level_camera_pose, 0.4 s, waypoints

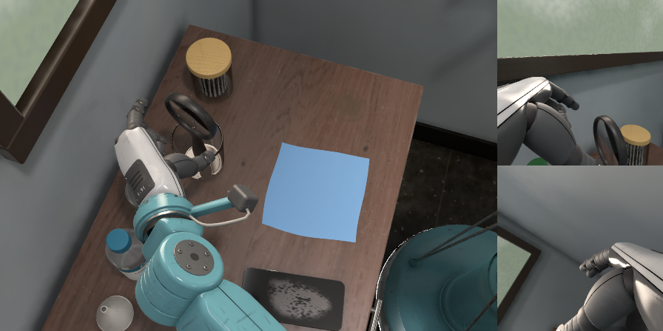R 442 487 605, -99 3 -11, -10 28 95, 96, tips 15 -12 123, 21 106 124, 4 106 125. L -109 563 297, 21 67 72, 77 34 -54, 63, tips 15 6 124, 16 -100 125, 6 -44 74. Camera 763, -2 91 40, 100 2 0
R610622401401503489490528595096t500500500i500500500m500500500 L473641324521567572577534446063t500500500i500500500m500500500

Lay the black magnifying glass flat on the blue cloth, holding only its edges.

L476650335521566572577534446064t500501500
